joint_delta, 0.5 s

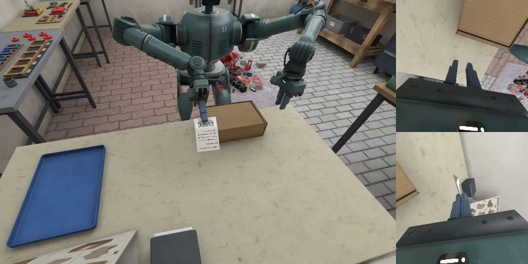R joints 115 26 -116 102 -141 59 6, 625 -74 175, 90 7 -42, 42 4 91, 0. L joints 125 36 -125 81 -60 83 -44, 525 242 143, 0 1 -100, -98 -20 0, 20. Torso joints 252. Base. Camera 1096 -134 618, -68 6 -73, 7 100 1

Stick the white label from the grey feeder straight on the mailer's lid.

R500500500500500500500499 L500500500500500499500500 B462529461
